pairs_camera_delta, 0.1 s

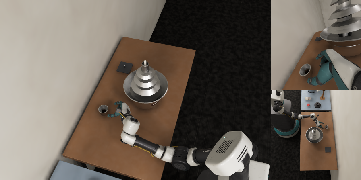R -130 112 1590, -74 8 67, 41 -74 54, 49, tips 15 3 125, 15 90 126, 6 44 74, -10 40 66, -22 38 59. Base. Camera 1397, -4 -61 -79

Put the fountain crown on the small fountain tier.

position x=-4 y=+0 z=+3 grip=-1 thumb thumb_x=+0 thumb_y=+0 thumb_z=+0 index index_x=+0 index_y=+0 index_z=+0 middle middle_x=+0 middle_y=+0 middle_z=+0 ring ring_x=+0 ring_y=+0 ring_z=+0 little little_x=+0 little_y=+0 little_z=-1 | base forward=+0 left=+0 turn_left=+0.0
